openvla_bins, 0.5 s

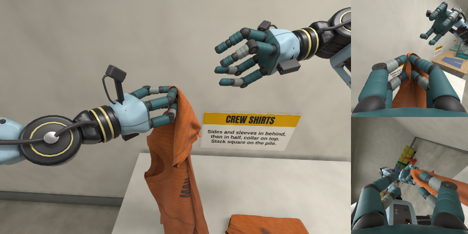R 101 -106 334, -97 23 11, 21 44 87, 40, tips 19 -29 131, 19 28 131, -19 28 131, -19 -28 131. L -10 -40 359, 74 -35 58, 67 37 -64, 0, tips 18 5 131, 19 -11 131, -19 -8 130, -19 8 130. Base. Head 3 32. Camera 1663, 0 -85 -53

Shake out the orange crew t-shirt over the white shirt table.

171 154 130 128 128 128 92 128 128 128 128 128 128 128 128 128 128 128 128 120 107 126 84 121 99 0 128 128 128 128 128 128 128 128 128 128 128 128 128 128 128 128 128
